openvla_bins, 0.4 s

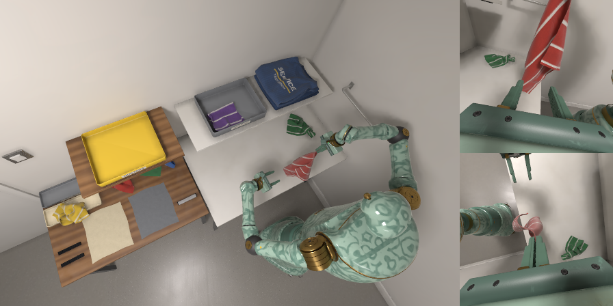R 472 -15 1273, -32 35 88, -45 -88 18, 2. L 264 141 1407, 82 -25 52, 46 83 -31, 51. Base. Camera 2344, 7 -39 -92

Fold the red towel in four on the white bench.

128 128 128 128 128 128 7 128 128 128 128 128 128 119 128 128 128
